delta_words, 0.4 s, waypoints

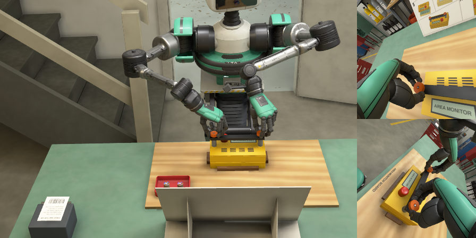R 67 1020 1540, 0 100 -1, 100 0 1, 18, tips 14 31 123, 24 64 125, 6 64 125, -10 40 64, -21 40 58. L 236 1019 1529, 1 100 0, -47 0 88, 18, tips 16 -29 124, 24 -62 125, 5 -62 125, -10 -40 63, -21 -39 57. Base. Camera 1151, -3 53 85, 100 6 0

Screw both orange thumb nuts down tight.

R right 1 up 2 near 1 cw 23 tipright 1 close 15t504524491i497485495m499486494r500500495l500500497 L right 2 up 2 near 2 cw 24 close 15t502474491i498510497m500511495r500500495l500500497 B500500500
